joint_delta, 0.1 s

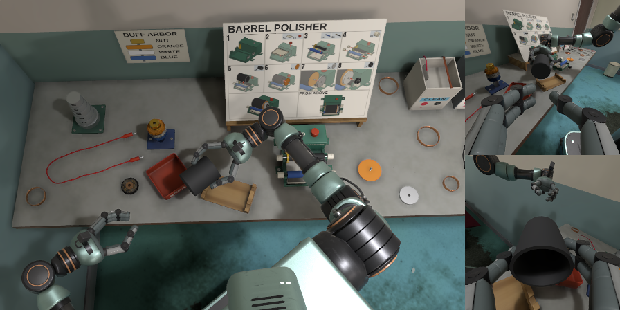R joints 6 23 79 98 -88 -24, 467 -169 130, 9 96 -25, 94 0 34, 66, tips 0 -44 145, 12 39 147, -12 39 146. L joints 8 11 93 84 -93 11, 461 77 185, 0 -95 -30, -100 0 0, 20, tips 0 19 145, 12 -18 146, -12 -18 147. Torso joints 821. Base. Camera 106 10 1256, 29 -22 -93, -63 -78 -1

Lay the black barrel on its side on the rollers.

R500503497505499496485t500535491i500472494m500472494 L499496503495499502501t500501500i500500500m500499499 B499489465
